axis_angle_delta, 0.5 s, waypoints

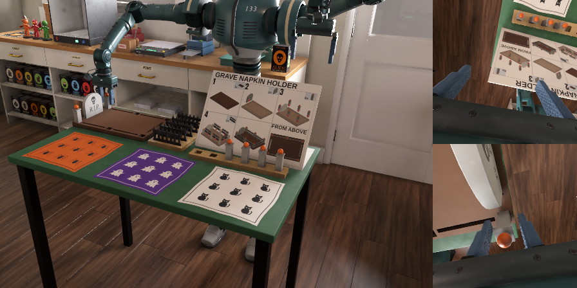R 310 -549 55, -1 -1 -100, 2 -100 1, 44. L 374 371 374, 0 0 -100, 0 -100 0, 110. Base. Camera 1627 620 634, -82 -38 -42, -43 90 2

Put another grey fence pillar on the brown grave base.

right position: 0.4 1.1 8.2; rotation: 0.94 -0.34 0.03 0.7
left position: 0.0 0.0 0.0
base: 0.0 0.0 0.0
